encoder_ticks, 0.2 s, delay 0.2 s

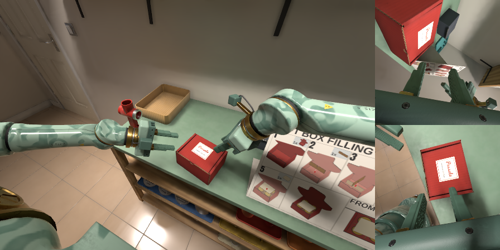R joints 104 18 -102 100 -103 56 -10, 463 66 218, 11 50 -86, 97 -23 -1, 40. L joints 21 81 -44 123 -38 14 20, 431 230 184, 54 -76 -35, 44 -10 89, 40. Torso joints 340. Base. Head 25 43. Camera 141 36 582, 67 31 -68, 43 -90 0
3227,2257,885,3190,879,2690,1938,40,2290,2975,1552,3452,1616,2211,2274,40,340,0,0,2048,2335,2533

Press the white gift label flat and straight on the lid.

done
